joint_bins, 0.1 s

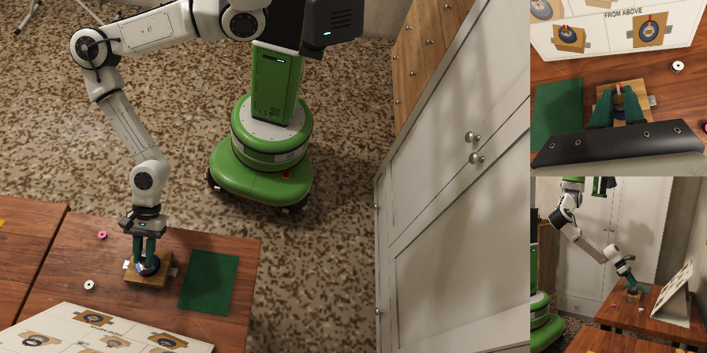R joints 68 80 -135 111 1 -37 -89, 849 -86 90, 68 12 -73, 18 -98 0, 21. Torso joints 510. Base. Camera 1076 276 1062, -51 -12 -85, -32 95 5

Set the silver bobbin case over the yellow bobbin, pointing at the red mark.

128 128 128 128 128 128 128 0 128 128 128 128
